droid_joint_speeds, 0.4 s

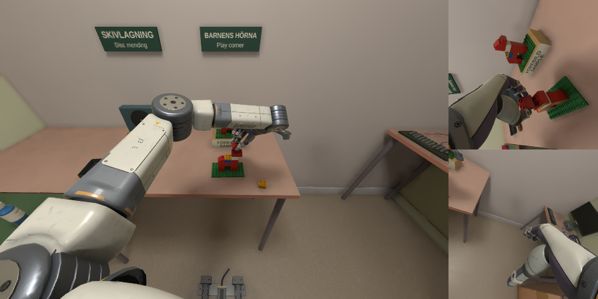R joints 86 90 -46 126 -89 92 -144, 400 -380 323, 0 0 -100, 100 0 0, 96, tips 15 -12 123, 21 106 124, 4 106 125, -13 107 122, -28 104 102. L joints 98 15 -106 70 63 -108 69, 631 192 152, -36 48 -80, -85 -53 5, 25, tips 14 -26 124, 24 -66 125, 5 -66 125, -11 -43 55, -22 -42 51. Torso joints 613. Base. Head 23 39. Camera 129 34 555, 71 31 -63, 40 -92 0

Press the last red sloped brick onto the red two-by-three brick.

[0.00, 0.00, 0.00, 0.00, 0.00, 0.01, 0.00, 0.00, 0.000, 0.000, 0.000, 0.000, 0.000, 0.000, 0.000, 0.000, 0.000, 0.000, 0.000, 0.000, 0.000, 0.000, 0.000, -0.11, -0.47, -0.25, -0.74, 0.00, -0.25, -0.51, 0.89, 0.000, 0.000, 0.000, 0.000, 0.000, 0.000, 0.000, 0.000, 0.000, 0.000, 0.000, 0.000, 0.000, 0.000, 0.000, -0.002, 0.000, 0.000, 0.000, 0.00, 0.00]
